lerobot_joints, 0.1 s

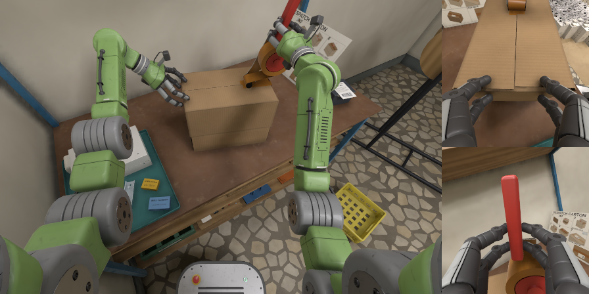R joints 4 -1 63 66 33 -46 104, 752 -185 447, 99 16 1, 16 -93 -32, 16, tips 18 -16 147, 18 16 146, -18 18 146, -18 -14 145. L joints 11 48 33 25 88 -126 54, 702 143 249, 13 -66 -74, -98 -17 -1, 81, tips 19 49 146, 18 -49 146, -18 -48 146, -18 49 147. Torso joints 671. Base. Head 0 55. Camera 103 1 747, 57 0 -82, 0 -100 0
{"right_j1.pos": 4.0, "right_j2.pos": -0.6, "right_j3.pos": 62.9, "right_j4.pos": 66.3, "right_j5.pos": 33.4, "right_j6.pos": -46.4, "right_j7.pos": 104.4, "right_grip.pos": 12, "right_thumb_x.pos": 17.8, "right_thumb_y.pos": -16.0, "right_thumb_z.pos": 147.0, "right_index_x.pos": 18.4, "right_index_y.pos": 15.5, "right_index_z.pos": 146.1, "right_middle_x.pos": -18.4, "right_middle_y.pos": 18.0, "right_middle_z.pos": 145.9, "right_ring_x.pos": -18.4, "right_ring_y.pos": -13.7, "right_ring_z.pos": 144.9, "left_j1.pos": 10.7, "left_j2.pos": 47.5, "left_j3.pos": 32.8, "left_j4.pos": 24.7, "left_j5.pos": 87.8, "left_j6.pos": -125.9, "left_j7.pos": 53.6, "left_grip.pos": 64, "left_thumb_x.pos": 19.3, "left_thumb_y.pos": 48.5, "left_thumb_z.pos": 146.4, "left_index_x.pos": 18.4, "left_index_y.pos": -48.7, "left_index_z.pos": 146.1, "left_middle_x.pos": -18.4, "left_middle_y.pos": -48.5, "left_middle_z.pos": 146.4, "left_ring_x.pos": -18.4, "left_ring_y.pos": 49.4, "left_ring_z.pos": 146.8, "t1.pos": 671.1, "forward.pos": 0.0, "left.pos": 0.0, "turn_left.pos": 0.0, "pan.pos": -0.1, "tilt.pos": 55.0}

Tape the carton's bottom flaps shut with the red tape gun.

{"right_j1.pos": 2.8, "right_j2.pos": -0.6, "right_j3.pos": 63.1, "right_j4.pos": 66.2, "right_j5.pos": 31.5, "right_j6.pos": -46.4, "right_j7.pos": 104.9, "right_grip.pos": 1, "right_thumb_x.pos": 17.4, "right_thumb_y.pos": 9.1, "right_thumb_z.pos": 134.8, "right_index_x.pos": 21.4, "right_index_y.pos": -14.5, "right_index_z.pos": 130.1, "right_middle_x.pos": -15.4, "right_middle_y.pos": -16.9, "right_middle_z.pos": 125.9, "right_ring_x.pos": -15.4, "right_ring_y.pos": 15.5, "right_ring_z.pos": 129.8, "left_j1.pos": 10.4, "left_j2.pos": 48.1, "left_j3.pos": 31.5, "left_j4.pos": 24.3, "left_j5.pos": 87.1, "left_j6.pos": -125.5, "left_j7.pos": 52.9, "left_grip.pos": 67, "left_thumb_x.pos": 18.7, "left_thumb_y.pos": 50.2, "left_thumb_z.pos": 146.5, "left_index_x.pos": 18.4, "left_index_y.pos": -49.9, "left_index_z.pos": 146.4, "left_middle_x.pos": -18.4, "left_middle_y.pos": -49.0, "left_middle_z.pos": 146.2, "left_ring_x.pos": -18.4, "left_ring_y.pos": 49.8, "left_ring_z.pos": 146.8, "t1.pos": 670.5, "forward.pos": 0.0, "left.pos": 0.0, "turn_left.pos": 0.0, "pan.pos": 0.0, "tilt.pos": 55.0}
